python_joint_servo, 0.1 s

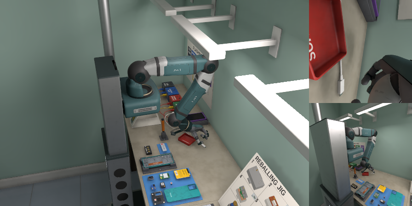R joints 7 81 133 -89 -60, 405 -64 37, 42 -57 -70, 80 60 -1, 20, tips 17 23 107, 17 71 107, 6 44 74. Torso joints 810. Base. Camera -164 -1259 1095, 19 83 -52, 97 -24 -3
arm.servo_j([0.122, 1.410, 2.322, -1.560, -1.040])
arm.gripper.move(0.020)
arm.move_thumb(0.017, 0.023, 0.107)
arm.move_index(0.017, 0.071, 0.107)
arm.move_middle(0.006, 0.044, 0.074)
torso.move(0.810)
base.move(0.000, 0.000, 0.000)

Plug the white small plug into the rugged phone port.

arm.servo_j([0.121, 1.425, 2.310, -1.568, -1.044])
arm.move_index(0.017, 0.072, 0.107)
arm.move_middle(0.006, 0.043, 0.075)
